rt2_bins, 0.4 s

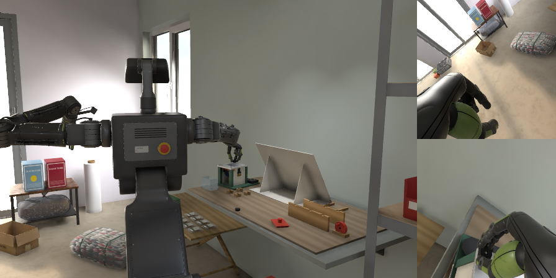R 612 -563 147, 2 -1 -100, 23 -97 1, 13, tips 15 34 123, 24 58 125, 7 66 125, -10 43 56, -22 42 51. L 330 328 309, 0 1 -100, -94 -34 -1, 9, tips 15 -29 124, 15 -64 125, 7 -44 74, -10 -40 66, -22 -39 60. Base. Camera -1391 127 571, 96 -25 -14, -26 -97 0

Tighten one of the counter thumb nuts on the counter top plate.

0 129 128 128 126 127 128 255 125 107 137 130 138 132 129 141 134 128 128 128 128 128 128 128 128 128 128 128 128 230 128 128 128 128 128 128 128 128 128 128 128 128 128 128 128 128 128 128
